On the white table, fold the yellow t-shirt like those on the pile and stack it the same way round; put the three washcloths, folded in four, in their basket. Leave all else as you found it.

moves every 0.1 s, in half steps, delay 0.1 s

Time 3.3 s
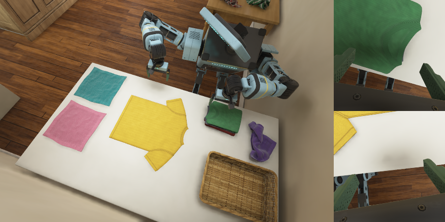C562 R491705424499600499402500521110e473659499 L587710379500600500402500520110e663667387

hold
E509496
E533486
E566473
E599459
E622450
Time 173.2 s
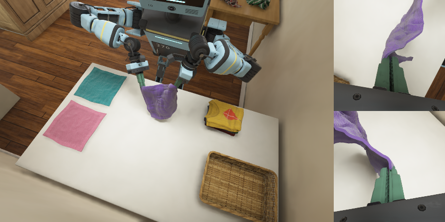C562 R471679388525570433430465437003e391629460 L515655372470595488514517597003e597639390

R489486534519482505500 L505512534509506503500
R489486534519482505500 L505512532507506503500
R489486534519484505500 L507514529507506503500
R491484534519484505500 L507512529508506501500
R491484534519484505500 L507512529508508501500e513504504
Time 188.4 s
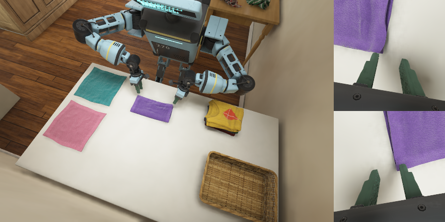C562 R460730416511596476471480407034e387649456 L522729398474596488531520593036e613678396

R479460500524502503500e504468505 L515460487515498482503e482466485
R479462498521502502500 L514462485516498484500
R482464495517500501500 L512462484512498486500
R489478497511500501500 L506478492
R496492499 L503494497501500497500
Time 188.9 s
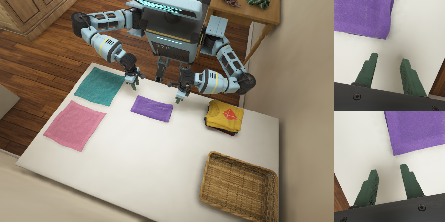C562 R454718415510599496469499405037e388640458 L526718394490599503530501595039e608669392

hold
hold
hold
hold
R500502494500508500500 L503500497500496500500
R500502487502516499500 L506498492502490499500
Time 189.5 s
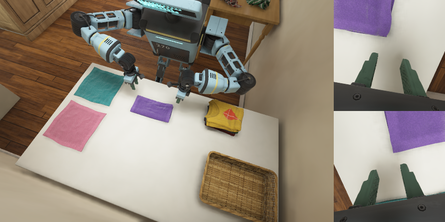C562 R454718415509600497469500405037e388640458 L526718393491600503530500595039e608669392

R501500485503520501500 L509496489502486499500
R501500483501520502500 L508496487499486498500
R500500481500522500500 L510496486499484498500
R501502483500522500500 L510494486500484500500
R501504483501524502500e513492488 L510494486500484500500
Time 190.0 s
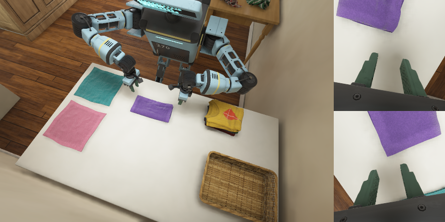C562 R454718410508600496451501413037e390641456 L528717390491600502517499599039e609668393

R500504481503524501500 L510496486499482498500
R500504481503526501500 L512496486501480497500
R500506481501526502500 L512494484501480497500
R501506483500528500500 L512494484499482498500
R501506483502528499503 L514494483500480500500
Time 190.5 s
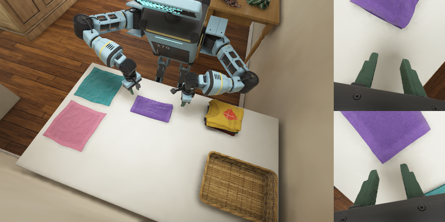C562 R454719405506600496431501427037e393640452 L531715386493600501500499600039e612668394

R499506484503528501500 L514494483502480499500
R498508482501530502500 L514494483501480497500
R501510483501530502500e511500488 L514494483499478498500
R501512485503530501500e513496488 L514494483499478498500
R500512487503530501500 L514494483501478497500
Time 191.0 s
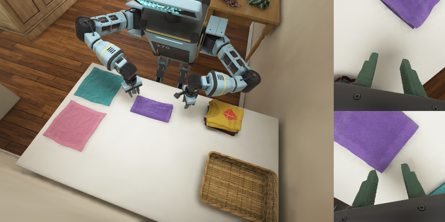C562 R454722401504600496414502449040e395641449 L535714381494600500480499598039e614667395

R500512485501532502500 L515494482501478497503
R500512487500532500500 L513494481500478500500
R500512487500530500500 L513494481500478500500
R501514489503530501500 L514494483501478497500
R499514490503530501500 L514494483501478497500e503488501
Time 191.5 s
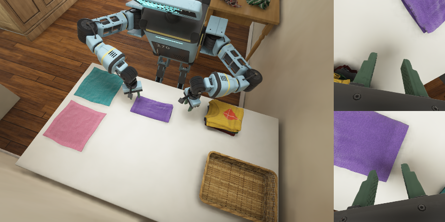C562 R454725397503600497403502476040e398642446 L539712376495600500460498592042e616666396

R499516492503530501500 L514496483501478497500
R500516494501530502500 L514494483499480498500
R501516496501530502500e512504490 L514494483499480498500
R501514496501528502500e506502494 L514494483499480498500
R499514496502526499500e506504494 L514496485502480499500
